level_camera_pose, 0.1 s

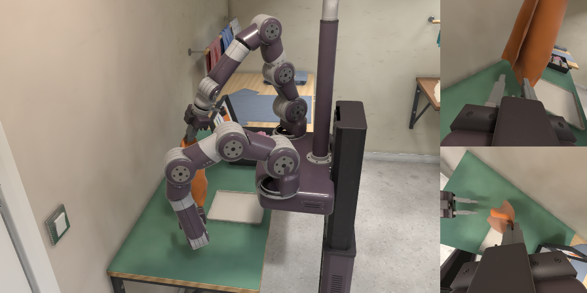R -151 643 1297, -40 90 19, -45 -37 81, 3. L -172 873 1187, -23 14 96, 97 -2 23, 36. Base. Camera 1040, -3 47 88, 100 6 0
R462661574460590519455463581003 L457718547477514596597498523036 B500500500

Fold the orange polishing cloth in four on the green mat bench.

R462661574460590519455463581006 L456718550477511597597498523031
